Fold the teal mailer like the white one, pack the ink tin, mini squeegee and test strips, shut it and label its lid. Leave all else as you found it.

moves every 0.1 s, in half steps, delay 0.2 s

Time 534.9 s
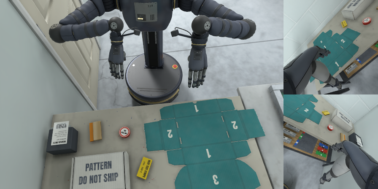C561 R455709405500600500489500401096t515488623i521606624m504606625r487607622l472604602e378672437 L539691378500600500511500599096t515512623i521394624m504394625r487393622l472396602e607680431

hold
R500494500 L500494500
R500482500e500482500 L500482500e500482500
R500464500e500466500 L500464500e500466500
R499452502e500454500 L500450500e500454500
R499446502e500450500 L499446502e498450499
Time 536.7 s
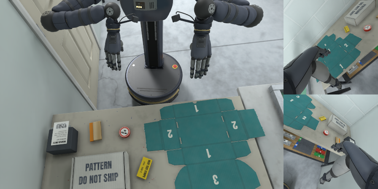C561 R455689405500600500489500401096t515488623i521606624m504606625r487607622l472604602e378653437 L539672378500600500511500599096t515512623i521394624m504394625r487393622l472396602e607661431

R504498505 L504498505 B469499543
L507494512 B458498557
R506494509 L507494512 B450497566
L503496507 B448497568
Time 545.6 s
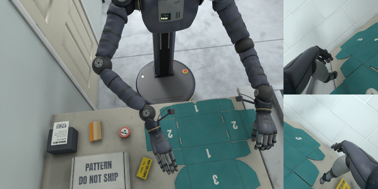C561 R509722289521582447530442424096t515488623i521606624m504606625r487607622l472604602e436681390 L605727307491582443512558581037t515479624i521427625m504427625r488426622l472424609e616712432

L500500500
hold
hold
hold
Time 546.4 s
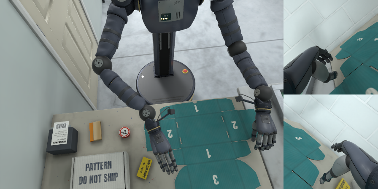C561 R509722289521582447530442424096t515488623i521606624m504606625r487607622l472604602e436683390 L605727307491582443512558581037t515479624i521427625m504427625r488426622l472424609e609715431

Re514548519
Re518548520
Re523548520
Re527546521
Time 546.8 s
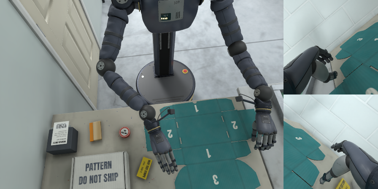C561 R509722289521582447530443424096t515488623i521606624m504606625r487607622l472604602e439693394 L605727307491582443512557581037t515479624i521427625m504427625r488426622l472424609e609715431

Re530544520
Re534542521
Re539540522
Re541538521
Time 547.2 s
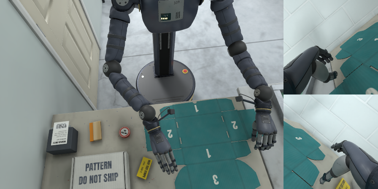C561 R509722289522582447530443424096t515488623i521606624m504606625r487607622l472604602e445702399 L605727307491582443512558581037t515479624i521427625m504427625r488426622l472424609e609715431

Re546536522
Re551532521
Re552528519
hold
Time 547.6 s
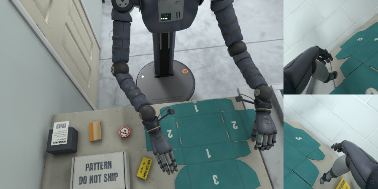C561 R509722289522582447530443424096t515488623i521606624m504606625r487607622l472604602e454710403 L605727307491582443512558581037t515479624i521427625m504427625r488426622l472424609e609715431

hold
hold
R500514500 L497514501
R500528500 L496528499
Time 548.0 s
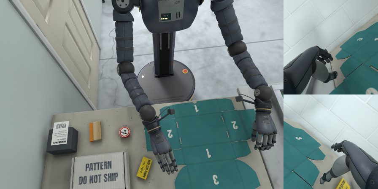C561 R509722289521582447530443424096t515488623i521606624m504606625r487607622l472604602e458712404 L605727307491582443512558581037t515479624i521427625m504427625r488426622l472424609e609715431

R500538500 L494538501
R500532500 L494534501
R499522502 L497522501
hold
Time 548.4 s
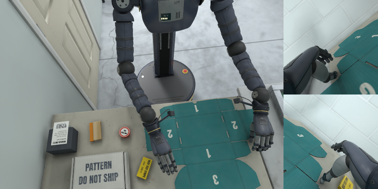C561 R509728289522582446530442424096t515488623i521606624m504606625r487607622l472604602e459712405 L605733307491582443512558581035t515477624i521427625m504427625r488426622l472424609e609716432

L498512496t500505501
Rt501497499 Lt500506501
Lt500507502
R502510501t502496499 L494508501t500508502
R505508506 L491506503t500509502
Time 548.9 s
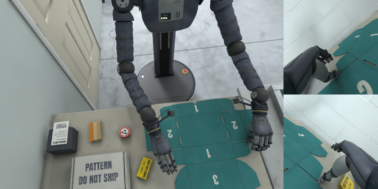C561 R509728290521582447530443424096t514490624i521606624m504606625r487607622l472604602e459712405 L604733307492582443512558581034t515475623i521427625m504427625r488426622l472424609e608716432

R509506508t502495499 L488504507t501510501
R509502511 L489502509
Rt504494498 L493504507t503510501
Lt503509501
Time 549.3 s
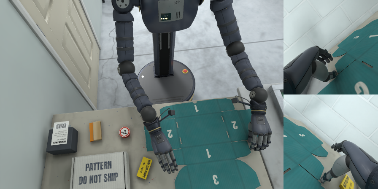C561 R510728291521582447530443424096t513490624i521606624m504606625r487607622l472604602e459713406 L603733308491582443512558581035t513477624i521427625m504427625r488426622l472424609e608717433

Lt503509501
hold
hold
Lt503508501
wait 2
Rt502498499
hold
Rt503499499 Lt503509500
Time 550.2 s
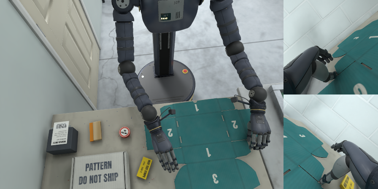C561 R511728292521582447530442424096t515487622i521606624m504606625r487607622l472604602e459714407 L602732308491581443512558581038t515479625i521427625m504427625r488426622l472424609e607718433

Rt502500499
Rt501500500
Rt502501500
Rt498502500 Lt503508501
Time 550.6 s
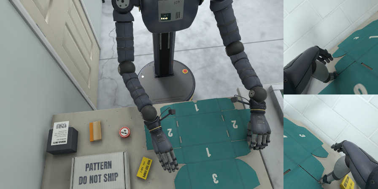C561 R511728292521582447530443424096t516488622i521606624m504606625r487607622l472604602e459714407 L602732308491581443512558581038t515480624i521427625m504427625r488426622l472424609e607718433

Rt502502500
Rt498503501 Lt503507501 B498500500
Rt504503501 B488500499
Rt501502501 B472500498
Rt500500499 B458500498
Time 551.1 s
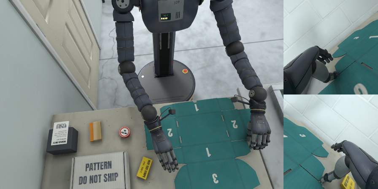C561 R511728292521582447530443424096t515490622i521606624m504606625r487607622l472604602e459714407 L602732309491582443512558581038t515479624i521427625m504427625r488426622l472424609e607718433

Rt504497499 Lt502511501 B453500498
Rt503497499 Lt502511501 B458500497
Rt500497500 B471500498
Rt499496501 Lt500506500 B488500499
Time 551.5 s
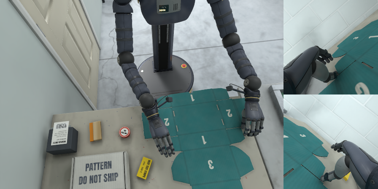C561 R507727312521582446529442424096t517492623i521606624m504606625r487607622l472604602e457714427 L599732328491581443513558580041t517482625i521427625m504427625r488426622l472424609e605718452

Rt497497500 Lt499505500
Rt499497500 L501510496
Rt500499500 Lt498503501
Rt499500500
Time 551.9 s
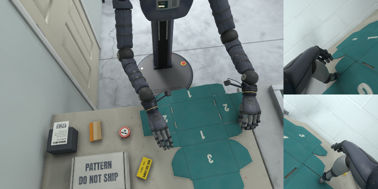C561 R507727315521582446529442424096t516487623i521606624m504606625r487607622l472604602e457714430 L598732330491582443513558581041t517483624i521427625m504427625r488426622l472424609e605718455

R499508497499500502500t498500500 Lt497502501
Lt497502500
Lt497501500
Lt497502500
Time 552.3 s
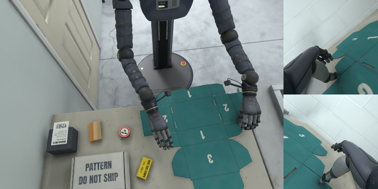C561 R507727315521582446529443424096t517487623i521606624m504606625r487607622l472604602e457714430 L598732331491582443513558581040t517482625i521427625m504427625r488426622l472424609e605718455

Rt497501500 Lt497502500
R499502497500500500500 L499502497t497502500
R504506491500496500500 L498504503500496500500t497502500
R504510481500490500500t497500500 L494506513500490500500
R486510493 L484508523501490498500t499501500
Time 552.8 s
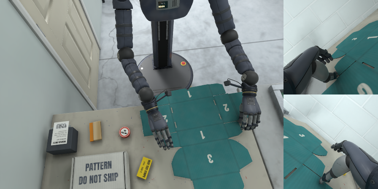C561 R507727315521582447529443423096t515488623i521606624m504606625r487607622l472604602e457713429 L598732330491582443513557581039t515481625i521427625m504427625r488426622l472424609e604718455

R463512516 L469506527501496498500
R454510536t498501500 L460504531500502500500
R450508545499502502500t498497499 L454504532502504501500t502504501
R451508547499504502500 L452504531502504501500t503505501
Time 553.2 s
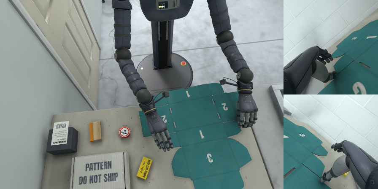C561 R504728315523582448532443424096t514492624i521606624m504606625r487607622l472604602e450714431 L594733335494582443509557581036t511478624i521427625m504427625r488426622l472424609e599723461

R452508545500504500500t501494498 L452504531500506500500t504505501
R463508533500504500500t502493498 L464504524t505505501
R482508516t502492498 Lt506505501
R493498500504498501500t502492498 L498504499
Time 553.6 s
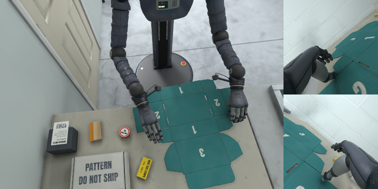C561 R494728324521582447531443424096t513492624i521606624m504606625r487607622l472604602e442719439 L585732342492582443512558581037t512478624i521427625m504427625r488426622l472424609e595727466

R497482491509494504500t503492498 L508502491t506504500
R505470493514490507500 L511500488502504501500t505504500
R522470507522486510500t501502501 L509500487500508500500
R537484530523480513500t500504502 L508500491498514496500t501502500
